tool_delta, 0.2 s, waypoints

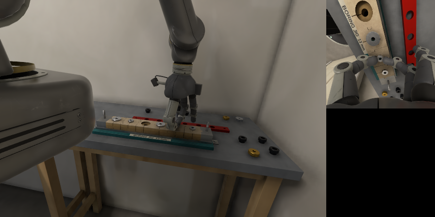R 58 220 458, 0 100 4, 48 -3 88, 11, tips 0 -19 158, 30 95 176, 0 15 161, -30 95 176. Base. Camera 268, 2 33 94, 100 -5 0

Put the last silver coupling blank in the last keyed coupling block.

R500500501500500500497t500501500i500500500m500499500r500500500 B500500500
